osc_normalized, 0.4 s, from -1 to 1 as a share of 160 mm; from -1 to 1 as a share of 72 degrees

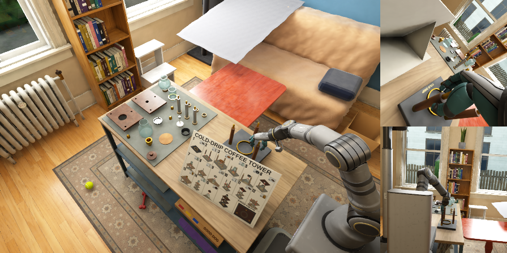R 510 -117 155, -1 0 -100, 98 19 -1, 31, tips 13 17 104, 18 61 105, 3 61 105. Base. Camera 285 579 1063, 46 -47 -75, -72 -70 -1

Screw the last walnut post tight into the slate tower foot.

[-0.003, -0.010, -0.004, -0.001, 0.000, 0.578, 0.23, 0.000, 0.000, 0.000, 0.000, 0.000, 0.000, 0.000, 0.000, 0.000, 0.000, 0.000, 0.000]
